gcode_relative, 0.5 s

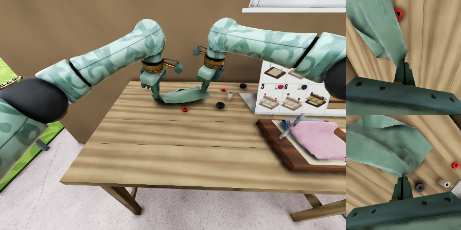R 700 -166 102, 23 2 -97, 72 -67 16, 2. L 673 45 101, 22 3 -97, -90 39 -19, 2. Base. Head -3 41. Camera 248 -4 357, 75 -4 -66, -5 -100 0

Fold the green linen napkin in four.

T1 G91 G1 X-7.0 Y10.0 Z51.9 A-2.6 B-9.7 C3.6 S2.0
T2 G91 G1 X8.7 Y12.6 Z53.1 A3.2 B-9.9 C-8.1 S2.6
